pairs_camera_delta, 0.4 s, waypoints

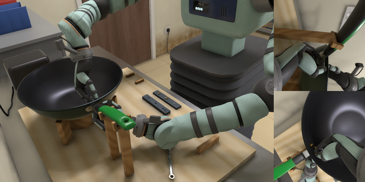R -116 21 668, 60 73 -33, -42 64 64, 0, tips 9 38 102, 18 44 104, 3 48 104. L -106 37 666, -62 -78 4, 78 -62 3, 0, tips 16 -29 91, 17 -45 92, 5 -37 57. Base. Camera 1397, -7 -83 -56

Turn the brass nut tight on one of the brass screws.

R: position x=+1 y=+2 z=-1 thumb thumb_x=+2 thumb_y=-1 thumb_z=+0 index index_x=+0 index_y=+0 index_z=+0 middle middle_x=+0 middle_y=+0 middle_z=+0 | L: position x=+1 y=-2 z=+0 rotation rx=+0.0 ry=-0.1 rz=+0.1 grip=+1 thumb thumb_x=+0 thumb_y=+2 thumb_z=+0 index index_x=-1 index_y=-1 index_z=+0 middle middle_x=+0 middle_y=+0 middle_z=+0 | base forward=+0 left=+0 turn_left=+0.0
